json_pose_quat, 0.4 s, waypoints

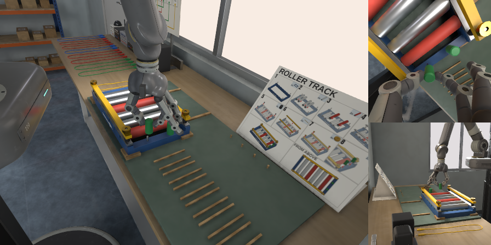R 400 189 948, 1 0 -100, 94 -35 1, 19, tips 0 -23 175, 30 94 177, 0 20 177, -30 103 173. Base. Camera 341 -391 1363, 24 78 -58, 97 -24 8
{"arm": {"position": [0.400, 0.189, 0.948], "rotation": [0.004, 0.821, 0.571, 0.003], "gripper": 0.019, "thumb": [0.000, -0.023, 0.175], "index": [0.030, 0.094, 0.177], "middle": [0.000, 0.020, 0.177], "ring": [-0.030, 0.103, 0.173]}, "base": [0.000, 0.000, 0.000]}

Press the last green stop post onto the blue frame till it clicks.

{"arm": {"position": [0.395, 0.190, 0.940], "rotation": [-0.001, 0.821, 0.571, 0.000], "gripper": 0.004, "thumb": [0.000, -0.002, 0.167], "middle": [0.000, -0.013, 0.161], "ring": [-0.030, 0.109, 0.169]}}
